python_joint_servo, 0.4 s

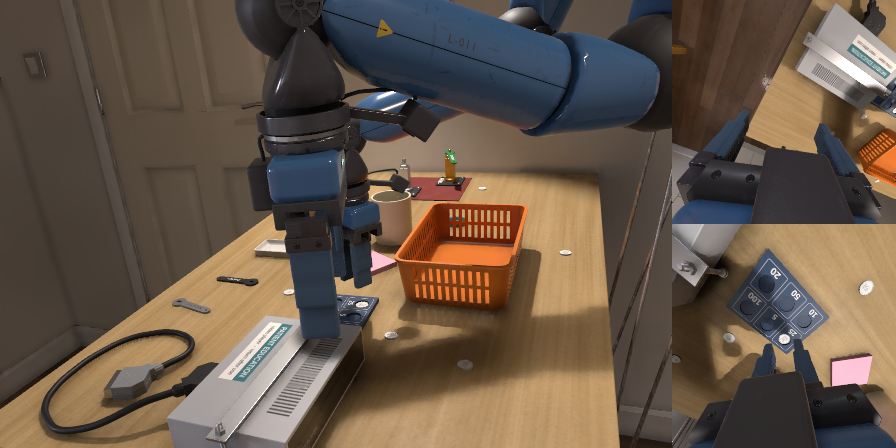R joints -23 24 56 0 -80 -14, 528 -22 62, 0 0 -100, 60 -80 0, 28. L joints 18 21 92 0 -112 -18, 528 358 231, 0 0 -100, 0 -100 0, 94. Torso joints 831. Base. Camera 473 780 443, 9 -94 -34, -99 -6 -10
right.servo_j([-0.408, 0.419, 0.973, -0.001, -1.391, -0.239])
right.gripper.move(0.028)
left.servo_j([0.308, 0.359, 1.600, 0.000, -1.960, -0.308])
left.gripper.move(0.094)
torso.move(0.831)
base.move(0.000, 0.000, 0.000)

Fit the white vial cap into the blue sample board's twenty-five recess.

right.servo_j([-0.407, 0.379, 1.250, -0.001, -1.632, -0.240])
right.gripper.move(0.060)
